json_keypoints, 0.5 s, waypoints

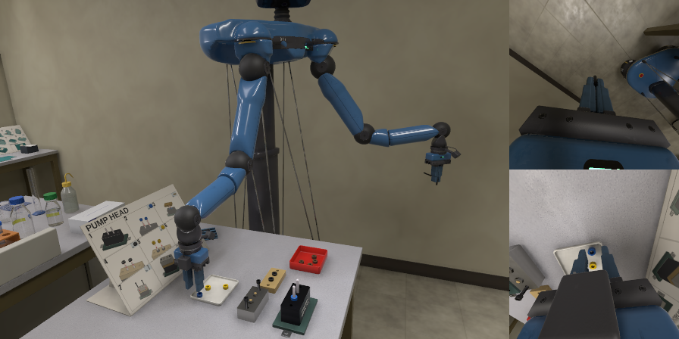R 226 -647 50, 0 0 -100, -93 -38 0, 28. L 520 480 177, 0 0 -100, -55 -84 0, 5. Base. Camera 1031 -1117 659, -71 66 -26, 69 72 -4
{"right": {"points": [225.5, -646.8, 169.8, 248.2, -637.8, 49.9, 203.7, -655.9, 49.8]}, "left": {"points": [519.4, 480.3, 297.3, 512.8, 469.5, 177.3, 526.6, 490.7, 177.3]}, "base": [0.0, 0.0, 0.000]}

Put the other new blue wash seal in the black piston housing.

{"right": {"points": [229.0, -637.9, 157.8, 250.6, -628.9, 37.7, 206.5, -647.7, 38.0]}, "left": {"points": [519.4, 480.4, 297.1, 513.9, 471.5, 177.2, 525.0, 488.1, 177.1]}}
